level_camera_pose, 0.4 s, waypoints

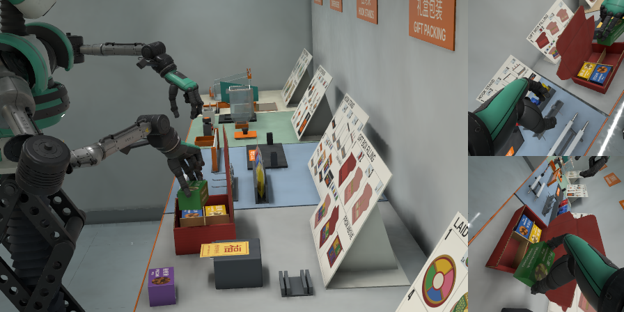R -140 517 1616, 35 93 -7, 18 1 98, 89, tips 15 -5 125, 24 100 126, 7 97 125, -10 42 56, -22 41 51. L -178 404 2001, -1 100 -1, -90 0 43, 45, tips 15 -17 125, 24 -77 126, 7 -77 126, -10 -41 66, -21 -39 59. Base. Camera 697, -2 26 96, 100 6 0
R465629654535593493518501598089t500500500i500500500m500500500r500500500l500500500 L456601750499600499410500543045t500500500i500500500m500500500r500500500l500500500 B500500500

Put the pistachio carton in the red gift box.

R475641668536593502493500600074t500512502i500497501m500491500 L456601750500600499410500543044
